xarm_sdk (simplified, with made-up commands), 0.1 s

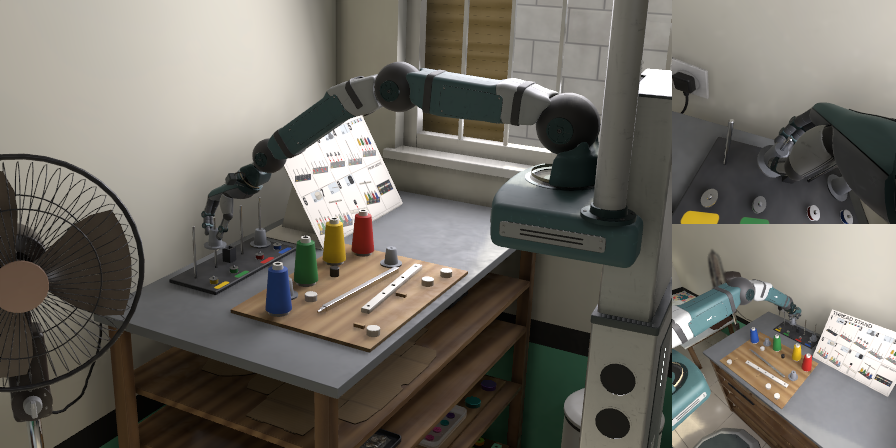R 841 18 101, 12 26 -96, 93 -37 1, 20, tips 15 30 124, 23 64 125, 6 65 125. Base. Camera -328 1674 846, 43 -84 -34, -89 -46 0
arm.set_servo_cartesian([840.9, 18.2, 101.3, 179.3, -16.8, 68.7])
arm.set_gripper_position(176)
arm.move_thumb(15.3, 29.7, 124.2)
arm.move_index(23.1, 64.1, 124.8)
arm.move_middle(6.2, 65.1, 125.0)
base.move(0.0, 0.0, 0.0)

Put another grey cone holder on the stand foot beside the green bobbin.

arm.set_servo_cartesian([840.6, 18.1, 62.5, 179.1, -16.9, 68.7])
arm.set_gripper_position(40)
arm.move_thumb(16.3, 45.2, 119.7)
arm.move_index(22.2, 57.5, 123.2)
arm.move_middle(6.2, 57.7, 122.2)
base.move(0.1, 0.0, 0.0)
